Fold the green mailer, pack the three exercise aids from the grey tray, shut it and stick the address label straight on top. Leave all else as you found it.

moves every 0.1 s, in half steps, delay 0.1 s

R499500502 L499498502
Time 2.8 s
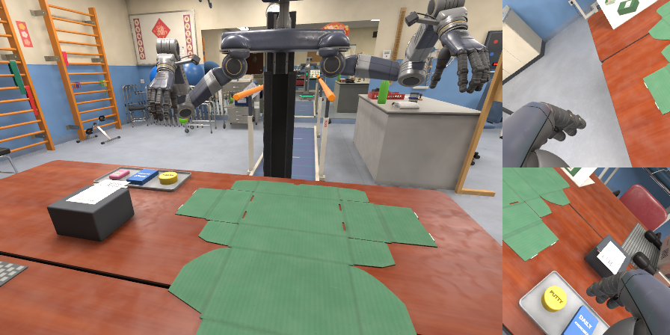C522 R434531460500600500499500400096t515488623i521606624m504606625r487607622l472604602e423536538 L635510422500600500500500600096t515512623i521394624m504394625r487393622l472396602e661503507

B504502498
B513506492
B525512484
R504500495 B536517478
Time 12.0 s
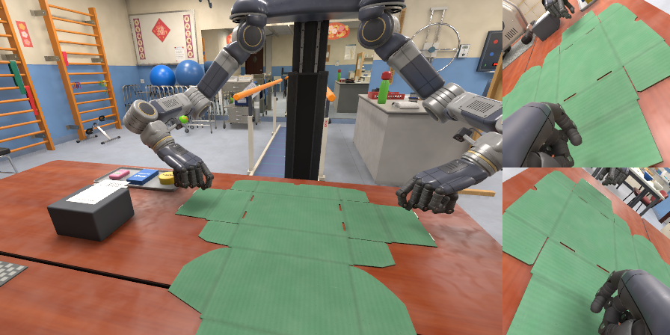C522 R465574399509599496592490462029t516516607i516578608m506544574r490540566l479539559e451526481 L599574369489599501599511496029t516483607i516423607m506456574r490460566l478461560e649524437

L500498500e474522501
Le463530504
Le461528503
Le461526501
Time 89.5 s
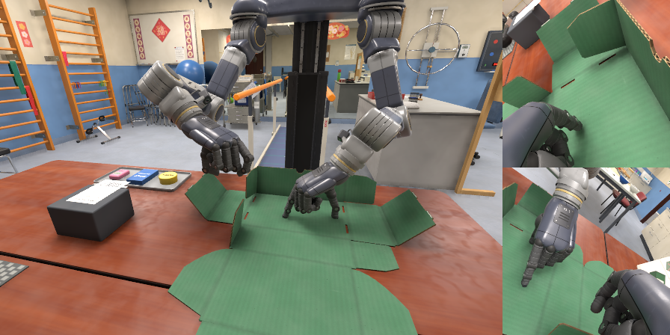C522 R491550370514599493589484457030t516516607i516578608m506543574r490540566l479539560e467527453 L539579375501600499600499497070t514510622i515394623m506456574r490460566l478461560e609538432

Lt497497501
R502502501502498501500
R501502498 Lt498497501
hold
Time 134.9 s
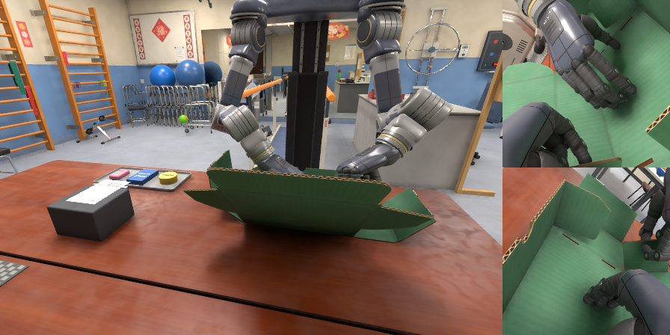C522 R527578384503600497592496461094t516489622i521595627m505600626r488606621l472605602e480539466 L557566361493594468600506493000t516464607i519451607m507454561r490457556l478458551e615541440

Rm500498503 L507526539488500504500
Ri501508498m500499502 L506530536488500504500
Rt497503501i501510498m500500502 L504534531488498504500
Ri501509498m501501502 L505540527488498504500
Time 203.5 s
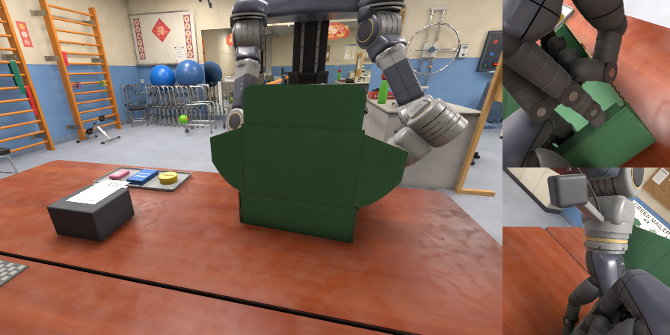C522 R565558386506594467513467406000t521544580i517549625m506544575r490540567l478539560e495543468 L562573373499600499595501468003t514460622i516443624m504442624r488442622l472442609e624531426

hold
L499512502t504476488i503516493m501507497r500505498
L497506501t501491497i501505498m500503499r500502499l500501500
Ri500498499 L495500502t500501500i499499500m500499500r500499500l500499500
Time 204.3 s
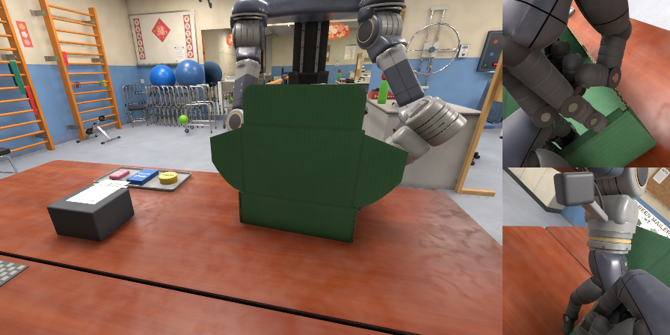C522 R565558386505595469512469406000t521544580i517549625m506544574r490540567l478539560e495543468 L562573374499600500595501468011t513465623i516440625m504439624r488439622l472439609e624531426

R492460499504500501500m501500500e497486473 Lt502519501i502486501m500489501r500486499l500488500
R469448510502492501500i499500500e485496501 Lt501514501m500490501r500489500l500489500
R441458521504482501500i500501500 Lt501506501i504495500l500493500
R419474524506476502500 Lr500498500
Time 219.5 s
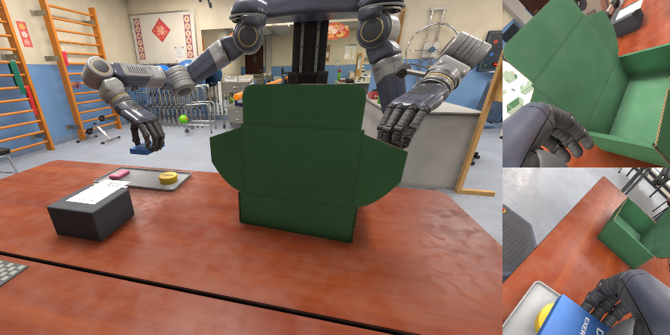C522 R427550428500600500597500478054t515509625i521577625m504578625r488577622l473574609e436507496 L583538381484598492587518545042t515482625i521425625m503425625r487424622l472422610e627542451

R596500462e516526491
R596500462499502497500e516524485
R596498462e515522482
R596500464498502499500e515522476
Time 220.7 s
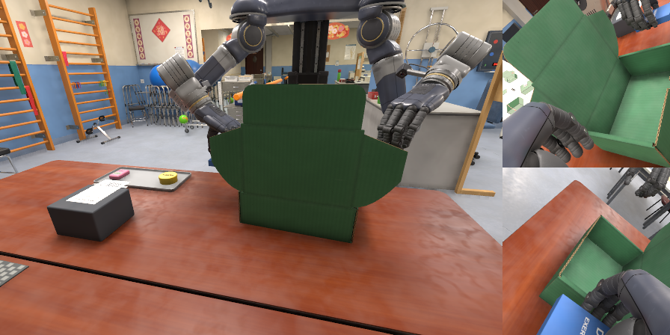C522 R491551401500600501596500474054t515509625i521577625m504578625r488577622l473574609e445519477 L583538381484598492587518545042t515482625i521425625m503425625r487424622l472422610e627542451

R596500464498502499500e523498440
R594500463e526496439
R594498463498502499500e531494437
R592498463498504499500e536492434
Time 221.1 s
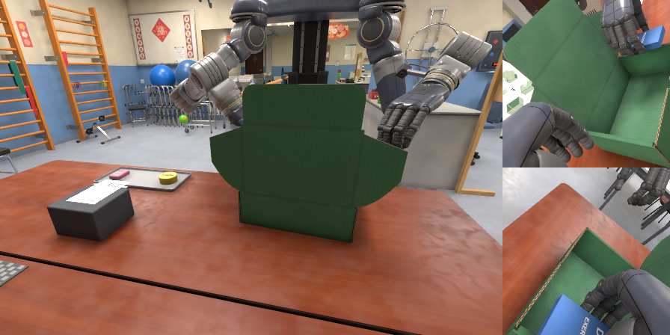C522 R512551392500600501596500472054t515509625i521577625m504578625r488577622l473574609e450518463 L583538381484598492587518545042t515482625i521425625m503425625r487424622l472422610e627542451

R594498463e540490436
R594500463e546486436
R591500465498502499500e550484437
R579498469
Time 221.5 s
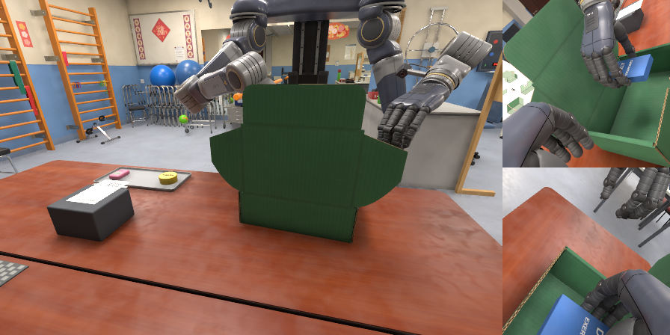C522 R533551383500600501596500471054t515509625i521577625m504578625r488577622l473574609e459516448 L583538381484598492587518545042t515482625i521425625m503425625r487424622l472422610e627541451

R562498475
R533498486
hold
hold
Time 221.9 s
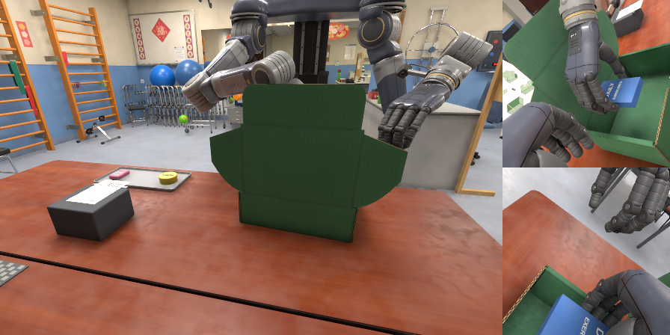C522 R544551378500600500595500470054t515509625i521577625m504578625r488577622l473574609e467513439 L583538381484598492587518545042t515482625i521425625m503425625r487424622l472422610e627542451

hold
hold
hold
R499500504
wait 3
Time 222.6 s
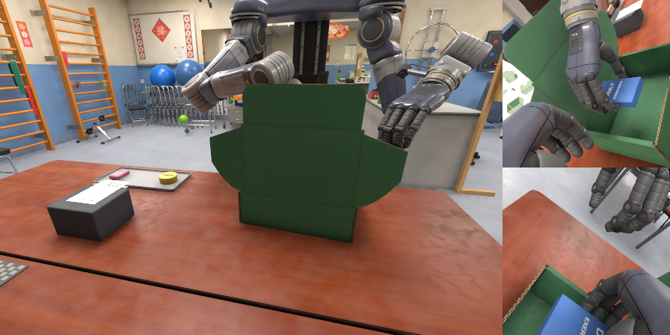C522 R544551379500600500595500470054t515509625i521577625m504578625r488577622l473574609e467514440 L583538381484598492587518545042t515482625i521425625m503425625r487424622l472422610e627542451

R499526504
R499556504500502500500
R499570504
R499570502500500500500e510522512
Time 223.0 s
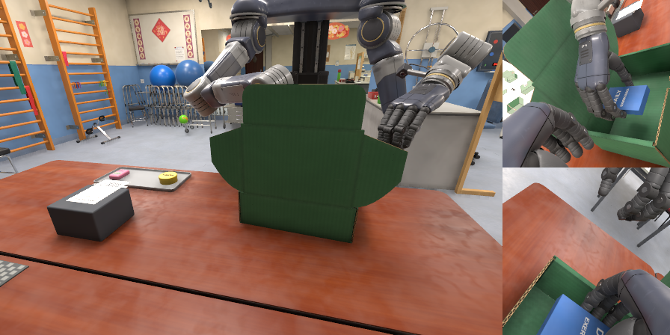C522 R544560379500600500595500469054t515509625i521577625m504578625r488577622l473574609e468516442 L583538381484598492587518545042t515482625i521425625m503425625r487424622l472422610e627542451

R501566503e511516510
R501558503e511516510
R499546502
R499534502
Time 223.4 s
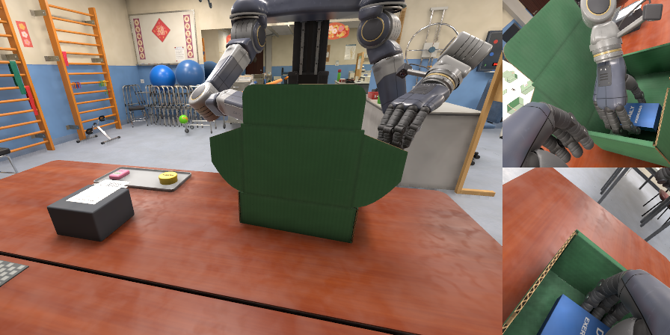C522 R544574379500600500595500470054t515509625i521577625m504578625r488577622l473574609e470521444 L583538381484598492587518545042t515482625i521425625m503425625r487424622l472422610e627541451

R499518502
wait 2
Rt500509500i500495500m500497500r499499500
Rt500503500i500498500m500499500r500499500
Rt500499500i500501500m500501500r500501500l500501500
Rt500498500i500502500m500502500r501502500l500503500
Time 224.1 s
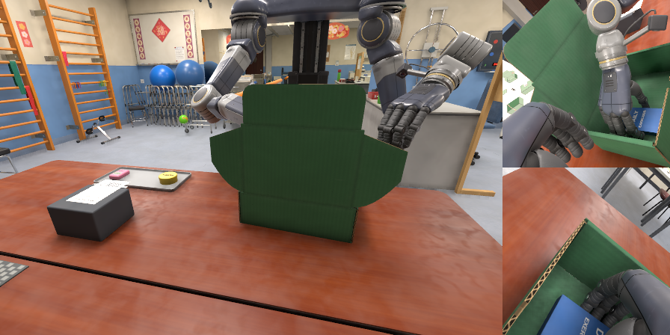C522 R544578379500600500595500469055t515508625i521578626m504578625r487577622l473574609e472523445 L583538381484598492587518545042t515482625i521425625m503425625r487424622l472422610e627542451

Rt500497500i500504500m500504500r500504500l500504500
Rt500496500i500505500m500505500r500505500l500505500
Rt500490500i500515500m500514500r500515500l500515499
Rt500494500i500512500l500515498
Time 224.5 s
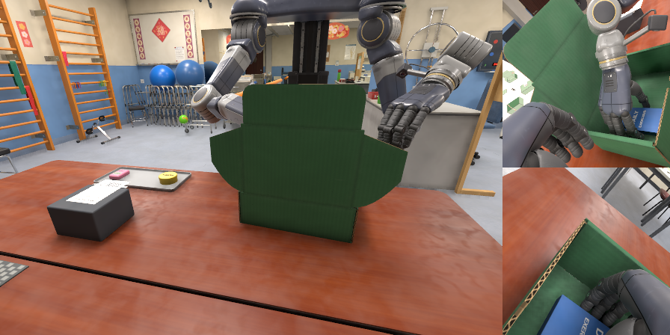C522 R544578379500600500595500469065t515504625i521583626m504583625r488583622l472580609e472523445 L583538381484598492587518545042t515482625i521425625m503425625r487424622l472422610e627542451

Rt500498500m500509500
hold
Rm500501500
hold
R499494502
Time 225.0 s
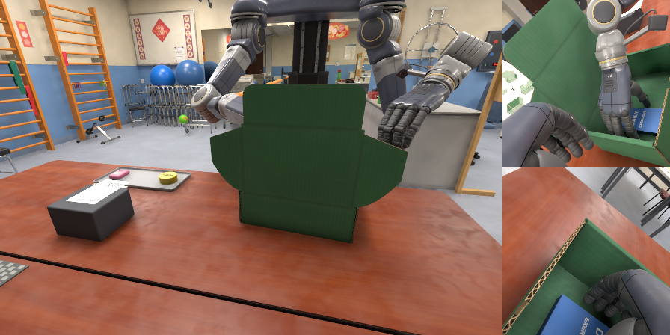C522 R544578379500600500595500469080t515499625i521593626m504594625r488594622l472593607e472523445 L583538381484598492587518545042t515482625i521425625m503425625r487424622l472422610e627542451

R499470502
R499440502
R497416501
R495404502e480464480
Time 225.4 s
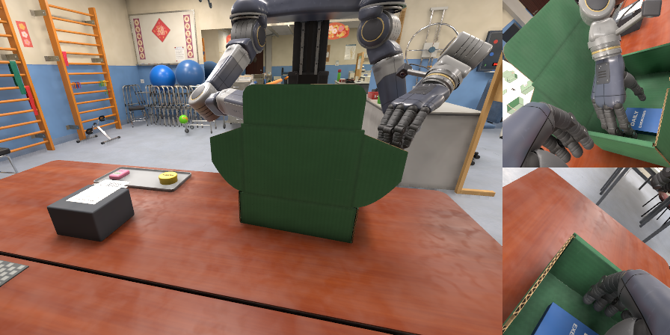C522 R544569379500600500595500470079t515499625i521593626m504594625r488594622l472593607e470521444 L583538381484598492587518545042t515482625i521425625m503425625r487424622l472422610e627542451

R481408510e471466487
R460420522e462476505
R435450532500502500500e454496533
R416480540e450512556
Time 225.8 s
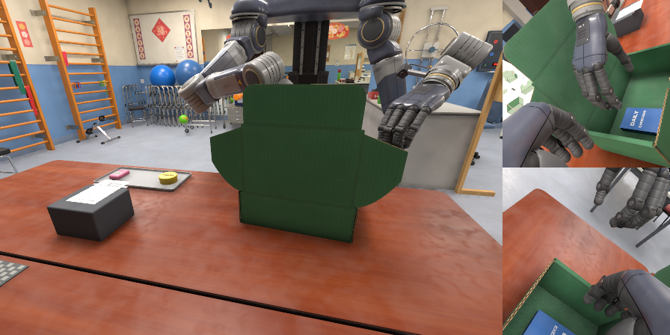C522 R538550382500600500595500469079t515499625i521593626m504594625r488594622l472593607e464515443 L583538381484598492587518545042t515482625i521425625m503425625r487424622l472422610e627542451

R407496545502502501500e450516567
R407500545502502501500e455516571
R409500546502502501500e462514571
R409500546502502501500e467512573
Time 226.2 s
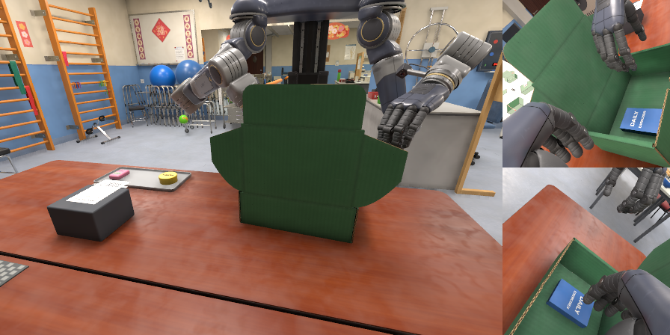C522 R517549392500600500595500467079t515499625i521593626m504594625r488594622l472593607e453518458 L583538381484598492587518545042t515482625i521425625m503425625r487424622l472422610e627542451

R407500545500502500500e472510573
R407502545500502500500e477508570
R408500544502502501500e483504566
R410498544502502501500e487500561
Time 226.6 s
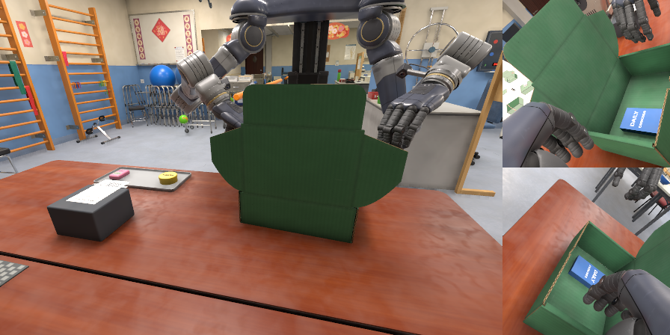C522 R497549402500600499594499466079t515499625i521593626m504594625r488594622l472593607e447521475 L583538381484598492587518545042t515482625i521425625m503425625r487424622l472422610e627542451

R410500544502502501500e487498559
R408500544502502501500e489496555
R408500544502502501500e492494552
R410500544500502500500e491492548
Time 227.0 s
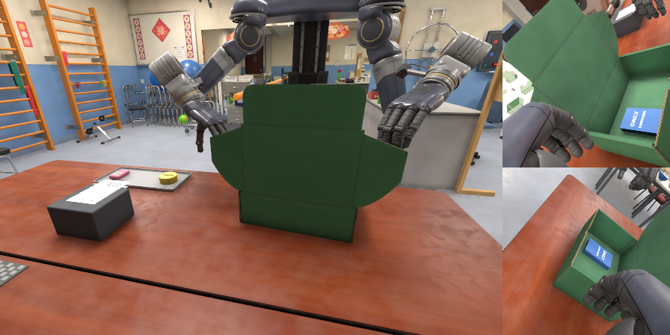C522 R476549412501600500593499464079t515499625i521593626m504594625r488594622l472593607e444521489 L583538381484598492587518545042t515482625i521425625m503425625r487424622l472422610e627542451

R410500544500502500500e491488543
R410500544502504501500
R411512542
R414530537
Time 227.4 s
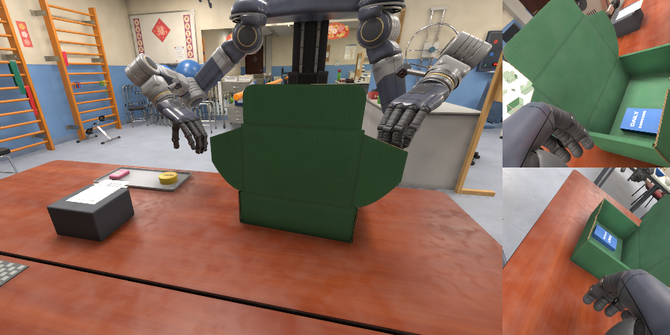C522 R456549422501600500592499462079t515499625i521593626m504594625r488594622l472593607e443519500 L583538381484598492587518545042t515482625i521425625m503425625r487424622l472422610e627542451

R425552531
R438566525e503502510
R453566517e503502503
R464554512e503504499
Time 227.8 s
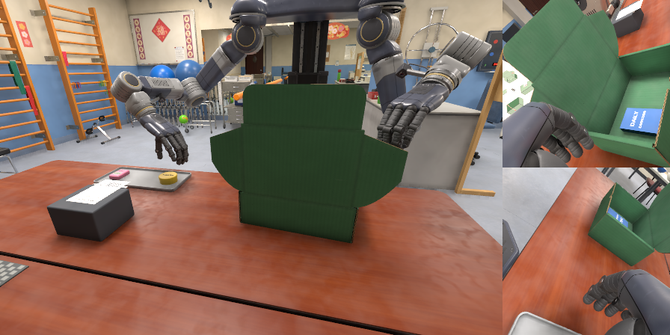C522 R440562428501600500592499462079t515499625i521593626m504594625r488594622l472593607e444519503 L583538381484598492587518545042t515482625i521425625m503425625r487424622l472422610e627542451

R480530508e501502498
R497508503
hold
hold
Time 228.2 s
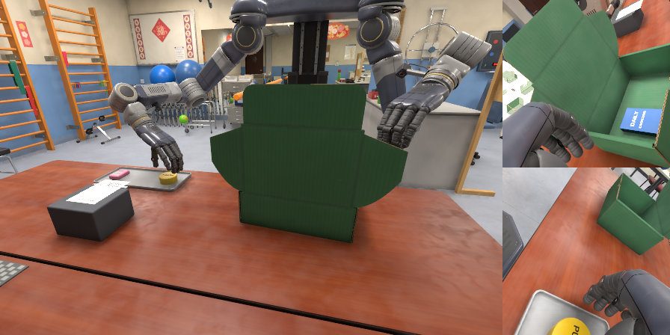C522 R436568430501600500592499462079t515499625i521593626m504594625r488594622l472593607e444519503 L583538381484598492587518545042t515482625i521425625m503425625r487424622l472422610e627542451

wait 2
R502498501
R503498499
hold
R502498501
hold
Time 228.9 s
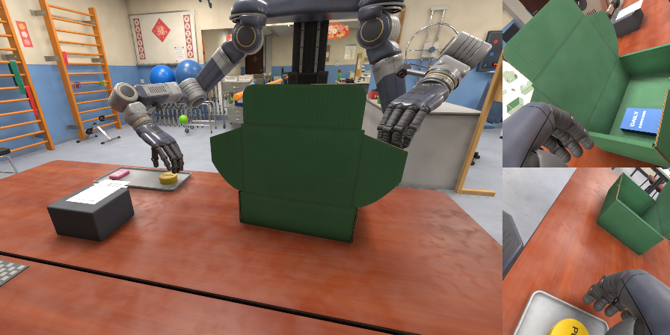C522 R436568429501600500592500462079t515499625i521593626m504594625r488594622l472593607e444519503 L583538381484598492587518545042t515482625i521425625m503425625r487424622l472422610e627542451

hold
R504518499t500504500i500496500m500495500r500496500l500489502
R505536498
R504544499i500496500m500495500r500496500l500491501
R502540501t500503500i500496500m500495500r500496500l500494500
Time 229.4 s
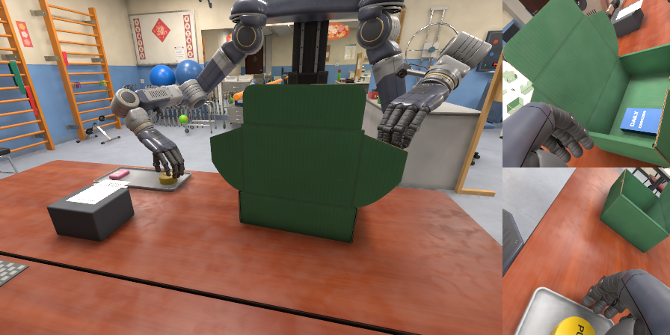C522 R437573429501600501592500462072t515503625i521590626m504590625r488591622l472583609e445521502 L583538381484598492587518545042t515482625i521425625m503425625r487424622l472422610e627542451

R502522501t500504500i500495500m500495500r500496500l500495500
R499512502i500495500m500495500r500495500l500494500
Rt500504500i500494500m500495500r500495500l500494500
Rt499504500i500494500m500495500r500495500l500495500
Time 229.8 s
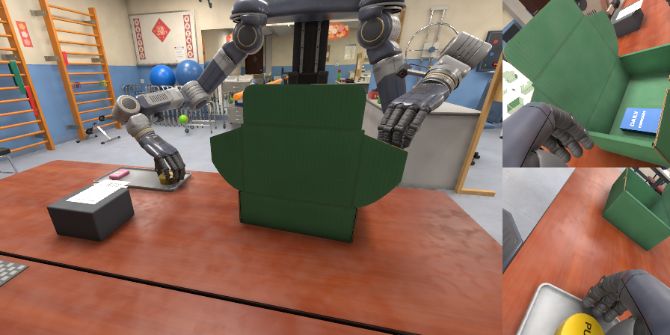C522 R438576429502600500592498462064t516506625i521587625m504584625r488585622l472576609e446522501 L583538381484598492587518545042t515482625i521425625m503425625r487424622l472422610e627542451

Rt499504500i500494501m500495500r500495500l500495500
Rt500504500i499493501m500495500r500495500l500495500
Rt500499500m500498500r500495500l500495500
Ri499495500m500500499r500495500l500495500
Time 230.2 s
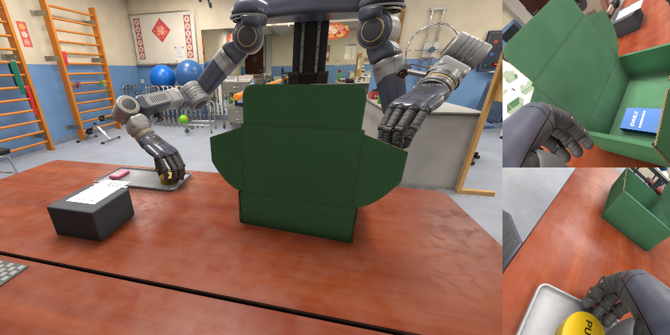C522 R438576428503600500592497462058t515509625i521586625m504579626r488579622l472569609e446522501 L583538381484598492587518545042t515482625i521425625m503425625r487424622l472422610e627542451

Ri500495500r500495500l500495500
Rt500503500i500498500m500498500r499500500l501512500
Rt500508499i500496500m500497500
Rt501512499i499493500m500496500r500502500
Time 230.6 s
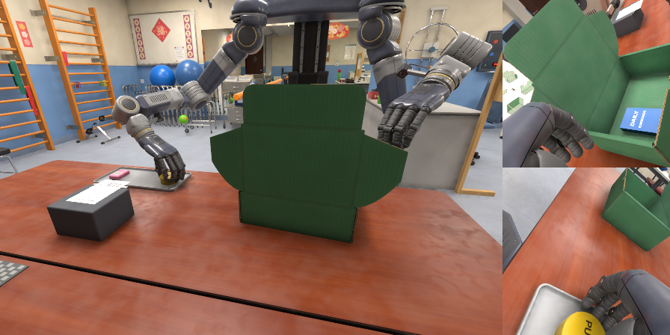C522 R438576428503600500592497462059t515509625i521587625m504579625r487575622l472572610e446522501 L583538381484598492587518545042t515482625i521425625m503425625r487424622l472422610e627542451

R499506504
R499480504t500511499i499490500m500492499r500498500l500499500
R497450503i500490500m501491498l500498500e488482510
R500418500t499511499i500495500m501489498r500497500l500497500e481472510
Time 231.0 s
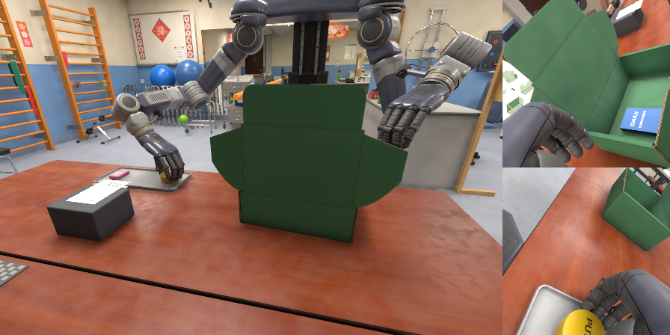C522 R437573429501600500592499462052t516513624i521580625m503580626r487575622l473577609e446522502 L583538381484598492587518545042t515482625i521425625m503425625r487424622l472422610e627542451

R509404499e481472506
R533410491e485480499
R556426480e490490492
R577456470500498500500e500504483
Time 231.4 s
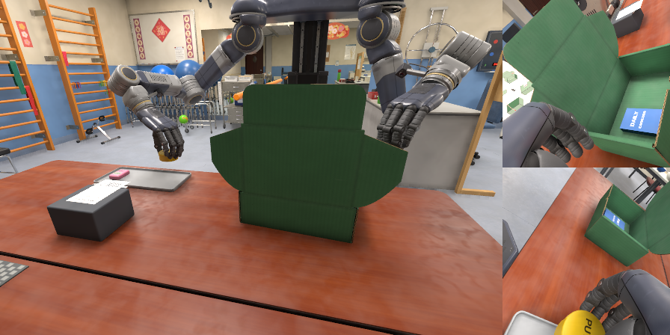C522 R442554427500600500592500462052t516512624i521579625m504579626r487573622l473575609e442516503 L583538381484598492587518545042t515482625i521425625m503425625r487424622l472422610e626541451

R589482466e506514477
R595496466500498500500e509516474
R595500466500496500500e511518468
R596502464498496499500e509514463
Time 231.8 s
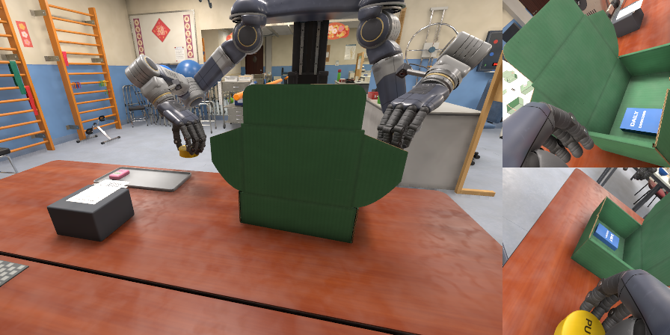C522 R461550419500600501593500463052t516512624i521579625m504579626r487573622l473575609e443518499 L583538381484598492587518545042t515482625i521425625m503425625r487424622l472422610e627542451

R596502464
R595500466500498500500
R595500466500496500500
R595500466e511504446
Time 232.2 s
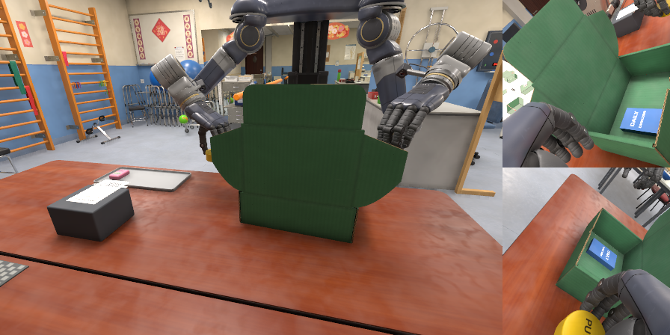C522 R482551410500600501594501466052t516512624i521579625m504579626r487573622l473575609e445521489 L583538381484598492587518545042t515482625i521425625m503425625r487424622l472422610e627542451

R595500466498498499500e512500443
R593500465e513500439
R593500465498498499500e519498435
R593500465498496499500e524496432
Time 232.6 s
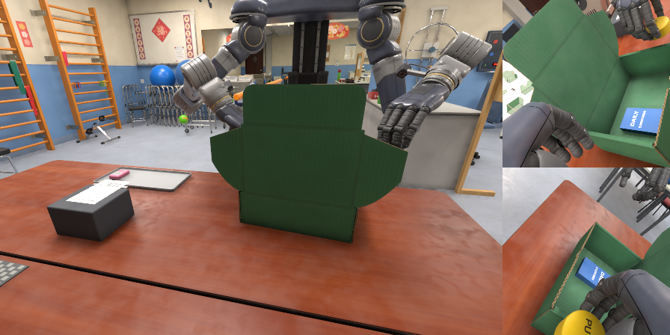C522 R503551402500600501594500467052t516512624i521579625m504579626r487573622l473575609e448522476 L583538381484598492587518545042t515482625i521425625m503425625r487424622l472422610e627542451

R591500465e527492431
R581500470498498499500e526492439
R563500478
R534498489t498512499
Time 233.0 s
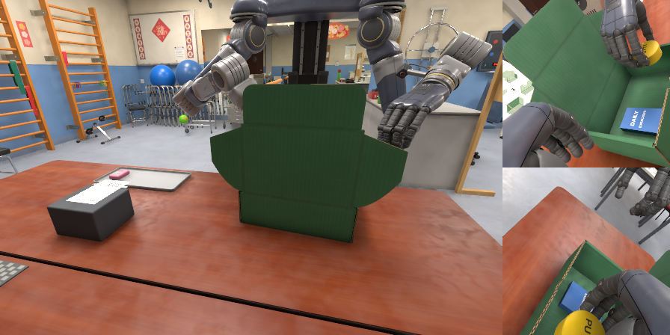C522 R522551394500600501595500470052t516512624i521579625m504579626r487573622l473575609e453520461 L583538381484598492587518545042t515482625i521425625m503425625r487424622l472422610e627542451

R509498499
hold
hold
hold
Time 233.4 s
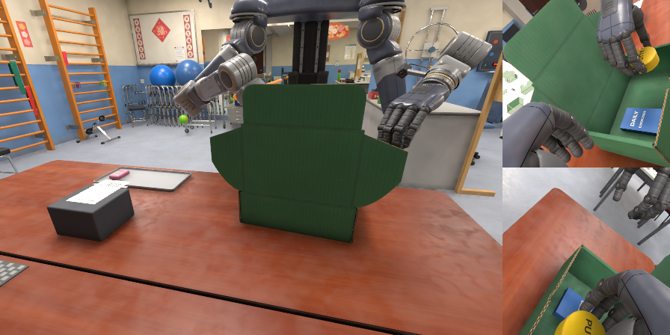C522 R525551393500600500595500469052t514512624i521579625m504579626r487573622l473575609e455520458 L583538381484598492587518545042t515482625i521425625m503425625r487424622l472422610e627542451

hold
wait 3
R499528502
R501556503
R501570503t501512499i500498500m500489497
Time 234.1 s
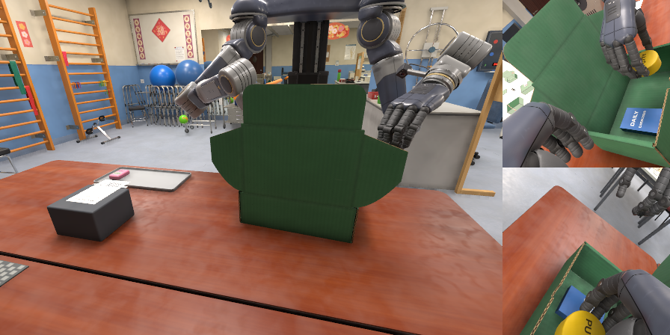C522 R525556393500600500595500469052t514512624i521579625m504579626r487573622l473575609e455521459 L583538381484598492587518545042t515482625i521425625m503425625r487424622l472422610e627542451

R499572502
R499566502e512518515
R499558502e509512510
R499546502
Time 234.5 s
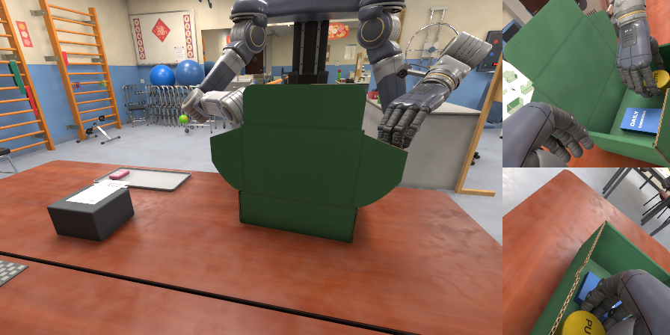C522 R525571393500600500595500469052t515512624i521579625m503578625r487573622l473575609e459526463 L583538381484598492587518545042t515482625i521425625m503425625r487424622l472422610e627542451

R499534502
R499518502
hold
Rt499513499m501491499
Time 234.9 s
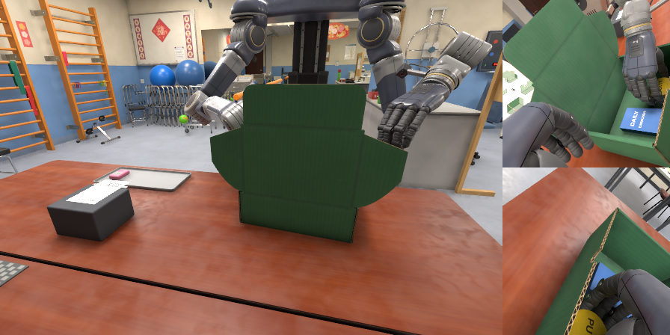C522 R525577393500600500595500469051t516512624i521579625m503578625r487573622l473575609e460528465 L583538381484598492587518545042t515482625i521425625m503425625r487424622l472422610e627542451

hold
Rt499510499m501493499
Rt500503500i500499500m500497499
Rt500499500i500501500m500501500r500501500l500501500
Rt500498500i500502500m500502500r500503500l500503500
Rt500497500i500504500m500503500r500504500l500504500
Rt500496500i500505500m500504500r500505500l500505500
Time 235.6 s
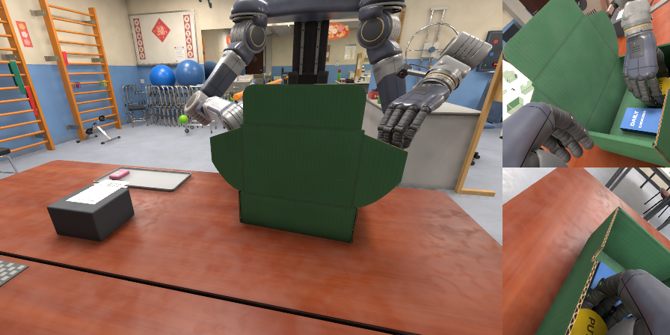C522 R525578393500600500595500469055t515510624i521580625m504580625r487575622l473577609e461529465 L583538381484598492587518545042t515482625i521425625m503425625r487424622l472422610e627542451

Rt500490500i500511500m500514500r500516500l500516498
Rt500491500i500511500m500517499r500517500l500516498
Rm501514499
Rl500503499
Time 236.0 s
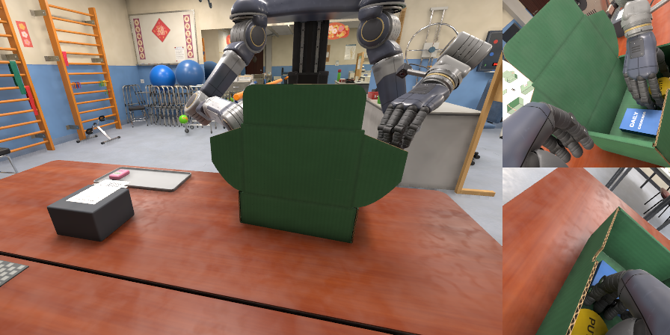C522 R525578393500600500595500469078t515501625i521593625m503595625r487592622l472594607e461529465 L583538381484598492587518545042t515482625i521425625m503425625r487424622l472422610e627542451

Rm501502500
Rm500497501
R499494502m500496501
R499470502
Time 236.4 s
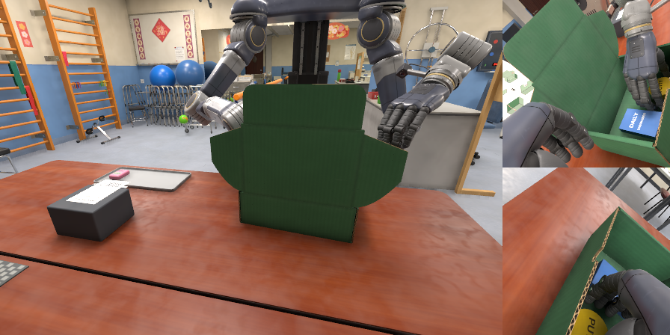C522 R525578393500600500595500469081t515499624i521594625m504597625r487594622l472595607e461529465 L583538381484598492587518545042t515482625i521425625m503425625r487424622l472422610e627542451

R500442500m500498500
R500418500
R497406503e477466475
R480406508500506500500e471468487
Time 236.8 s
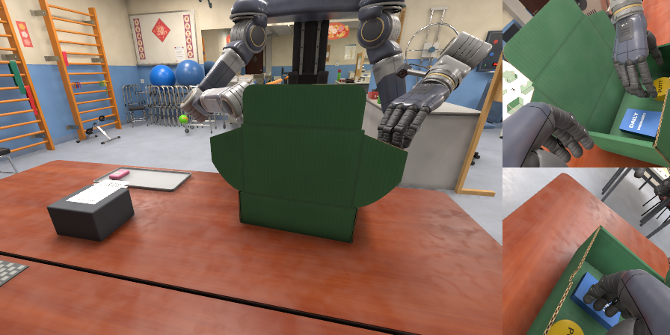C522 R525563393500600500595500469080t515499624i521594625m504594625r487594622l472595607e458526462 L583538381484598492587518545042t515482625i521425625m503425625r487424622l472422610e627542451

R460420516500514500500e469478510
R434450525501524498500e469496544
R413480530501530498500e474510573
R405496534500532500500
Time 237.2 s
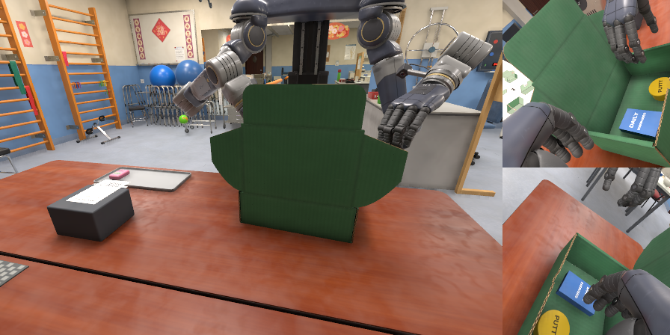C522 R514549397500600500590499457080t515499624i521594625m504594625r487594622l472595607e451521466 L583538381484598492587518545042t515482625i521425625m503425625r487424622l472422610e627542451

R405500534502532501500
R406500532502532501500
R404500531500532500500
R404500531500532500500e504506572
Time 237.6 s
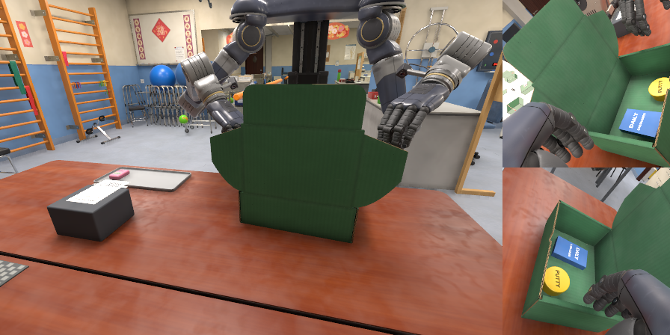C522 R492549404501600500576499435080t515499624i521594625m504594625r487594622l472595607e449526485 L583538381484598492587518545042t515482625i521425625m503425625r487424622l472422610e627542451

R405498534502532501500e504502565
R405498534501532503500e509502558
R406500532501532503500e512504551
R406500532500534500500e511502546
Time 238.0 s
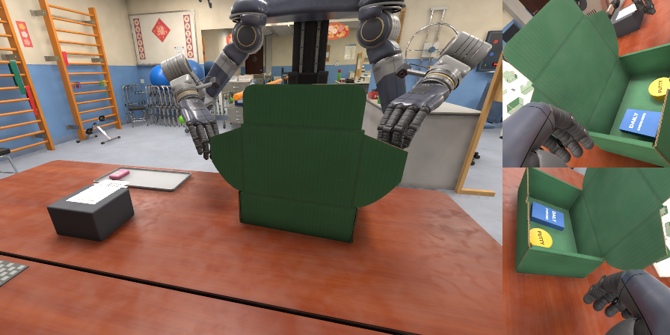C522 R471549412500600500558500418080t515499624i521594625m504594625r487594622l472595607e452527501 L583538381484598492587518545042t515482625i521425625m503425625r487424622l472422610e627541451

R406498532500534500500
R406498532502532501500
R406500532502532501500
R406500532499532502500
